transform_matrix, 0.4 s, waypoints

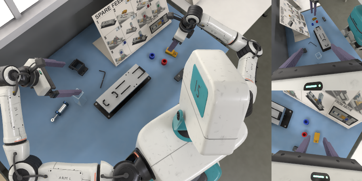R 480 -303 88, 15 9 -98, 51 -86 0, 58. L 480 235 276, 0 -65 -76, -100 0 0, 128. Base. Camera 0 277 1197, 30 -24 -92, -53 -85 4
right matrix: 0.847 0.511 0.150 0.480 0.502 -0.860 0.093 -0.303 0.176 -0.003 -0.984 0.088; gripper: 0.058
left matrix: -0.001 -1.000 -0.001 0.480 -0.764 0.001 -0.645 0.235 0.645 0.000 -0.764 0.276; gripper: 0.128
base: 0.000 0.000 0.000

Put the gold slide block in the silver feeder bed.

right matrix: 0.851 0.502 0.153 0.485 0.494 -0.865 0.090 -0.303 0.178 -0.001 -0.984 0.021
left matrix: -0.001 -1.000 -0.001 0.480 -0.763 0.002 -0.646 0.235 0.646 0.000 -0.763 0.275
